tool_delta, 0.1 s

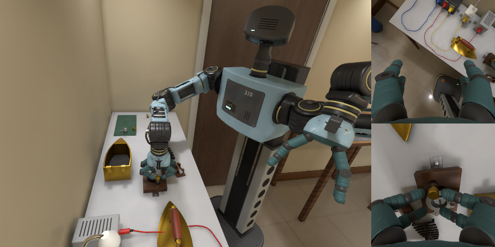R -56 544 579, -1 99 12, -99 0 -11, 24, tips 19 -20 109, 19 20 109, -19 19 108, -19 -19 108. L 279 266 316, -32 90 -30, -74 -4 68, 112, tips 19 66 131, 19 -66 131, -19 -66 131, -19 66 131. Base. Camera 583, 4 46 89, 100 -10 0

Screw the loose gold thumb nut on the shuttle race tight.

R504513499491500425499t500500500i500500499m500500500r500499501 L500500500 B500500500
